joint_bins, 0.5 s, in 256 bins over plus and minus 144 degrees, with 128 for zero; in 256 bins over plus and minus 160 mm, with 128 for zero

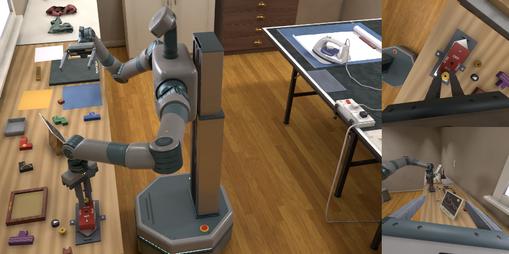R joints 33 42 8 126 -69 79 -12, 489 -197 1082, 23 95 -23, 96 -26 -11, 128. L joints -38 103 34 117 -83 81 166, 459 495 868, 0 0 -100, 74 67 0, 23. Torso joints 592. Base. Camera 281 1664 2016, -15 -80 -58, -98 18 1

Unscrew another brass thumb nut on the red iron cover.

128 128 128 128 128 128 128 255 128 128 128 128 128 128 85 70 127 128 128 128
